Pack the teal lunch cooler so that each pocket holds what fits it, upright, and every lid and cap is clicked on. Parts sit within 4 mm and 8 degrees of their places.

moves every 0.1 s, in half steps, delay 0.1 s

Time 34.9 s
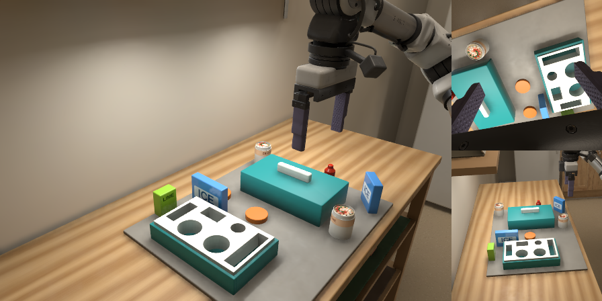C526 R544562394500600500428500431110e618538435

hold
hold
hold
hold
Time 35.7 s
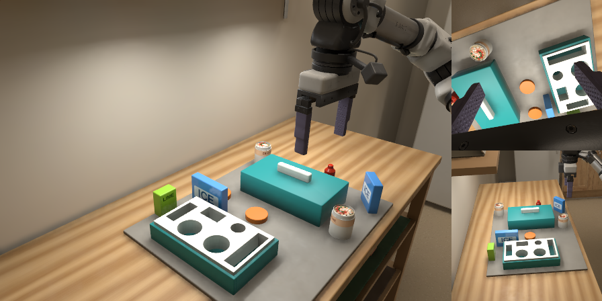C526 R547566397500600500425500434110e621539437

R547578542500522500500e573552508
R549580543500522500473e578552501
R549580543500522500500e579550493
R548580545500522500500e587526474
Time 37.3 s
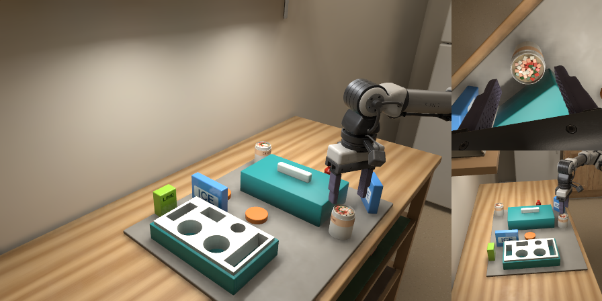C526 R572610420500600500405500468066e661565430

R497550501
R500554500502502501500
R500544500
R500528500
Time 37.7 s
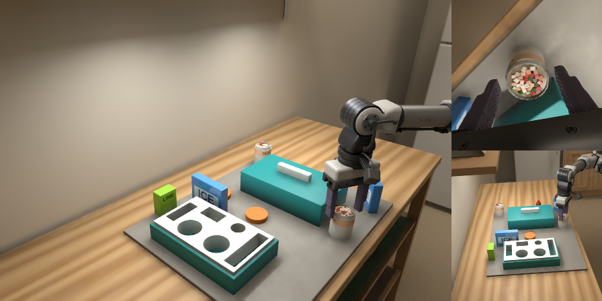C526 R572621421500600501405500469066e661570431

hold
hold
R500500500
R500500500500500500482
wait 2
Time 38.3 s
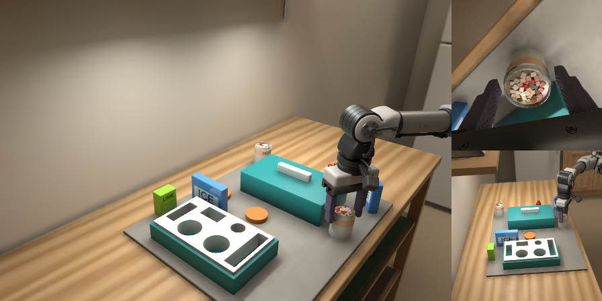C526 R572624421500600501405500469066e662572431

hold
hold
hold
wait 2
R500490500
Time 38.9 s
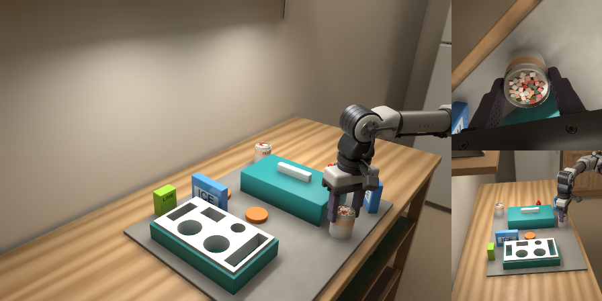C526 R572624421500600501405500469051e662572431

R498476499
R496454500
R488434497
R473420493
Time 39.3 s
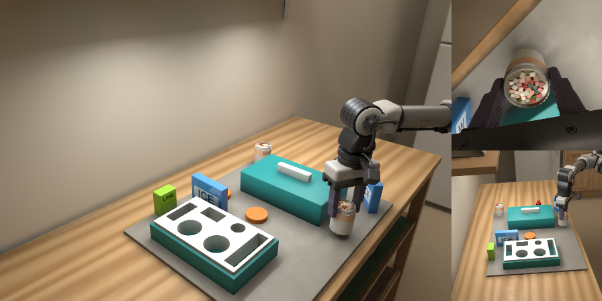C526 R571618421500600501405500469052e661569431

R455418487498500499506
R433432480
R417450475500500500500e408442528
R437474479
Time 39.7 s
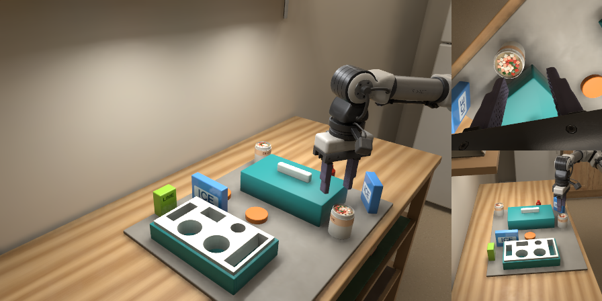C526 R562601418500600500405500469048e649558436

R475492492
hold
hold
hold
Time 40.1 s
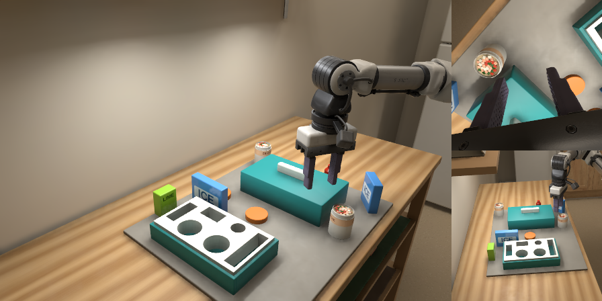C526 R554598415500600500405500469048e641553438

R510510502500500500503
R524520506500500500518
R544536515
R561548520
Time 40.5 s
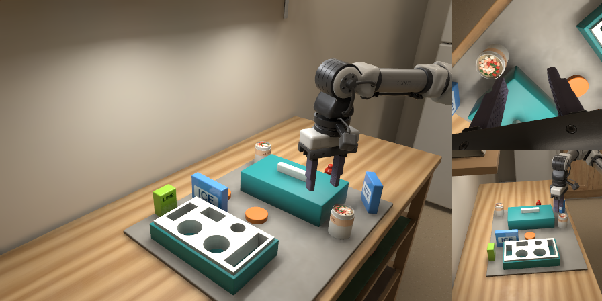C526 R556600415500600500405500469056e643555437

R564550519
R554544517500498500500
R535532511
R519520506
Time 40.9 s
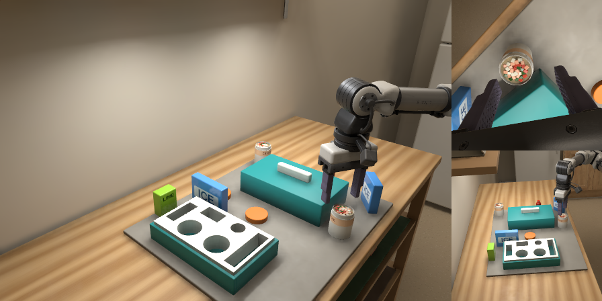C526 R569610420500600500405500468066e658565432

R507510503
R502504501
hold
hold
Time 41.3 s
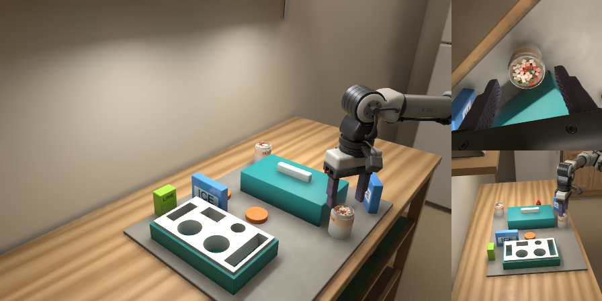C526 R571613421500600500405500468066e661567431

R500512500
R500526500
R500538500
R500544500
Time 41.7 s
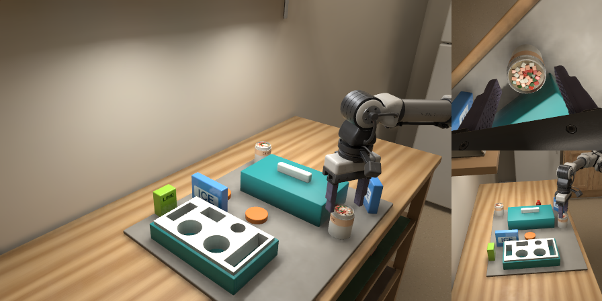C526 R571617421500600500405500468066e661568431

R500536500
R500520500
R500508500
hold
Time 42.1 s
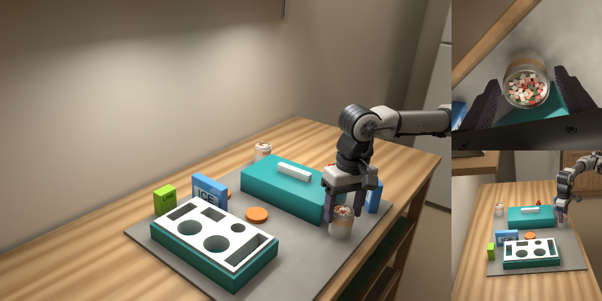C526 R571624421500600500405500468066e661572432

hold
R500500500500500500482
hold
hold
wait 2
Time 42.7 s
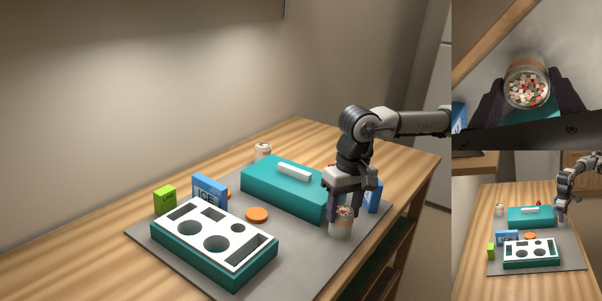C526 R571624421500600500405500468051e661572432

hold
R498490499
R498476499
R498454499
R496434498
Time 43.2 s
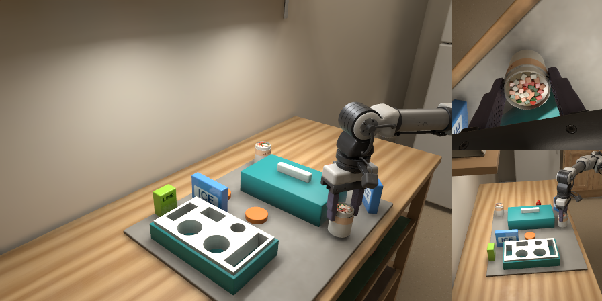C526 R571621421500600500405500468051e661571432

R483426495
R465430489
R443448482
R423466476e415452531
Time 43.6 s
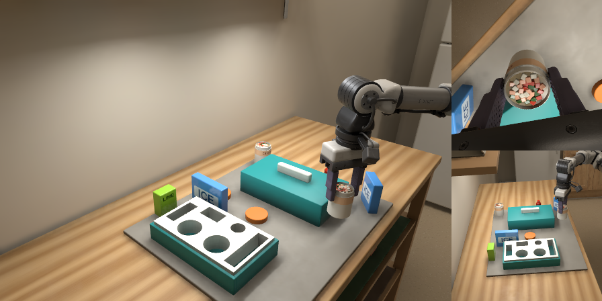C526 R567607419500600500405500468051e656562433

R408482471e397456532
R402494469e390466529
R401500468e390472522
R399500467e389476515
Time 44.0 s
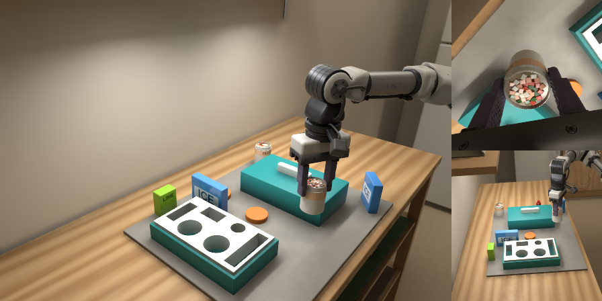C526 R548602413501600500405501468051e634553440

R399502467e388480508
R398502469e385504509
R401504468e383528508
R402508469e390518496
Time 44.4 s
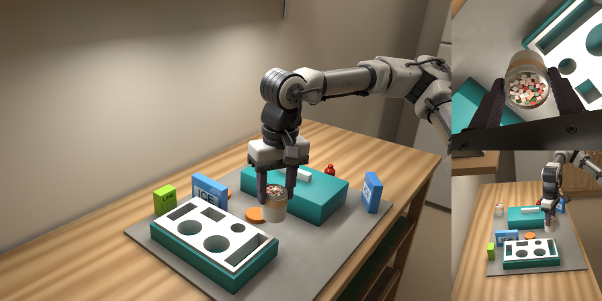C526 R526602405500600500405500468051e609550442

R408512471
R418514473
R435520479
R452522486
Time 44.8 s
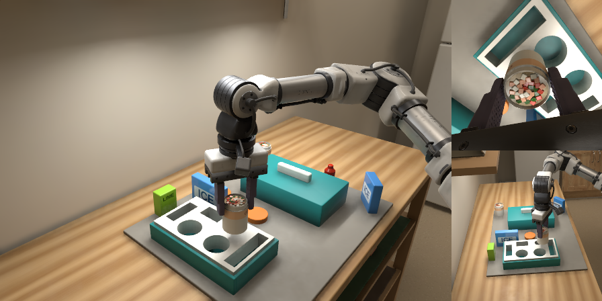C526 R506604398500600500405500468051e587552440

R473520493
R488516497
hold
R500502500
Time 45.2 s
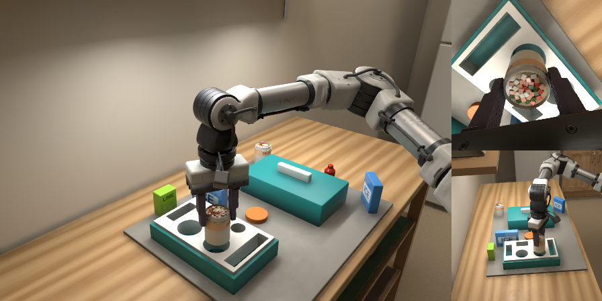C526 R499608396500600500405500468051e580555439

hold
hold
R498504495
R497508492
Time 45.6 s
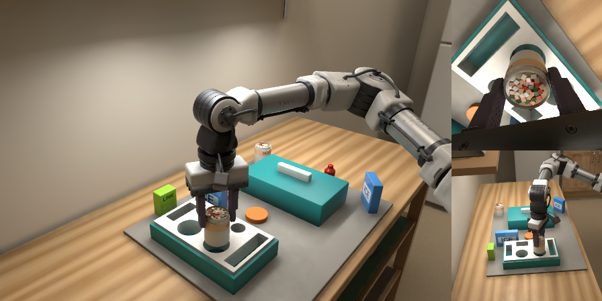C526 R499609396500600500405500468051e580555439

R498518495
R501528498
R503538499
R500542500
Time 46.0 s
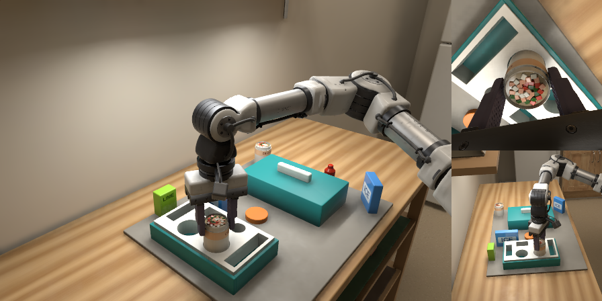C526 R499614395500600500405500468051e579556439

R500534500
R500522500
R500510500
hold
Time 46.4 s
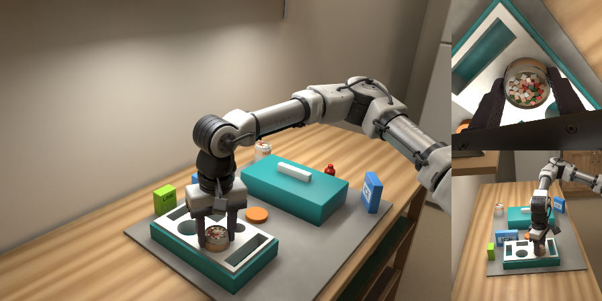C526 R499620395500600500405500468051e578560440

hold
R500502500498500499510
hold
R500502500500500500500
hold
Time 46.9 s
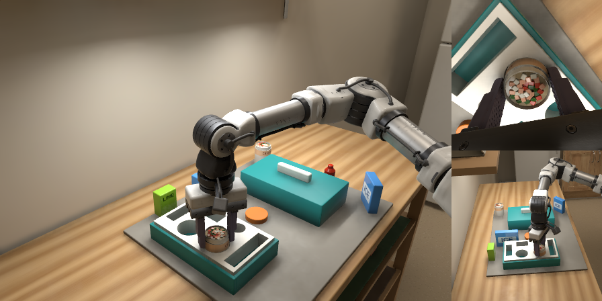C526 R499620395500600499405500468055e578560440

hold
hold
R500490500
R500474500
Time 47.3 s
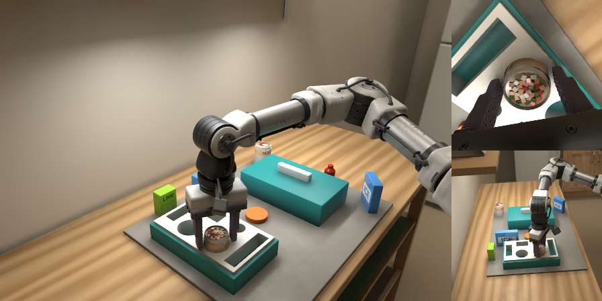C526 R499621395500600500405500468061e578560440

R501454507
R507436520
R514438543
R523458573
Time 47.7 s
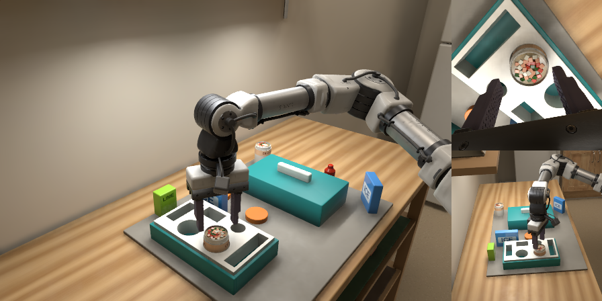C526 R500609398500600500405500468061e580556439

R529478593
R533492601
R532500603500500500503
R533502601
